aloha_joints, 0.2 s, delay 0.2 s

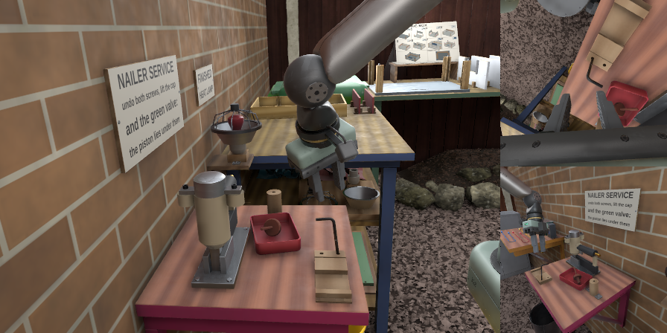R joints -32 9 -29 122 -20 62 73, 396 -52 161, -14 -38 -91, 83 45 -32, 35. Torso joints 383. Camera 429 643 441, 15 -94 -32, -99 -13 -6
[-0.554, 0.150, -0.507, 2.128, -0.352, 1.080, 1.271, 0.32, 0.383]

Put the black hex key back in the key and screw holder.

[-0.806, 0.411, -0.600, 2.196, -0.515, 1.005, 2.125, 0.32, 0.384]
